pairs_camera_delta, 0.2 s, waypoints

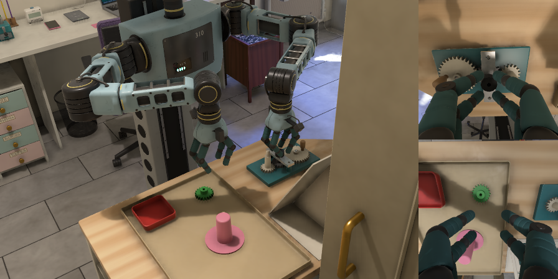R 10 59 1210, 7 83 56, 84 -35 41, 39, tips 19 -27 131, 19 27 131, -19 27 131, -19 -27 131. L 209 25 1337, 7 82 56, -86 33 -38, 12, tips 19 14 131, 19 -14 131, -19 -14 131, -19 14 131. Base. Camera 862, -7 -82 -56

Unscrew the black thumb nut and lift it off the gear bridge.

R: position x=+0 y=+0 z=+0 rotation rx=-0.1 ry=+0.0 rz=+0.1 grip=+1 thumb thumb_x=+0 thumb_y=+0 thumb_z=+0 index index_x=+0 index_y=+0 index_z=+0 middle middle_x=+0 middle_y=+0 middle_z=+0 ring ring_x=+0 ring_y=+0 ring_z=+0 | L: position x=+0 y=+0 z=+0 rotation rx=+2.4 ry=+26.3 rz=+18.0 index index_x=+0 index_y=+0 index_z=+0 middle middle_x=+0 middle_y=+0 middle_z=+0 ring ring_x=+0 ring_y=+0 ring_z=+0 | base forward=+0 left=+0 turn_left=+0.0
